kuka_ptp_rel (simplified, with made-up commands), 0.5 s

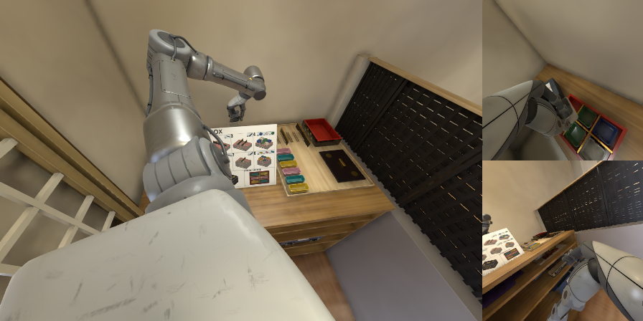R joints -60 5 10 138 91 -68 -27, 138 -165 56, 0 85 -52, 99 8 14, 104, tips 9 -10 133, 25 112 135, 6 113 135, -11 113 131. L joints 23 101 -48 98 83 -84 152, 398 745 199, 17 -9 -98, 76 -62 19, 0, tips 17 -42 135, 25 -57 134, 6 -56 133, -11 -43 71. Torso joints 848. Base. Head 64 48. Camera 85 74 694, 29 60 -75, 90 -43 0

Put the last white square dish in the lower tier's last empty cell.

R: PTP_REL {A1 0.04, A2 0.03, A3 0.05, A4 -0.06, A5 0.07, A6 -0.01, A7 -0.01}
L: PTP_REL {A1 -5.98, A2 -3.44, A3 -2.65, A4 -10.18, A5 4.54, A6 8.99, A7 5.01}
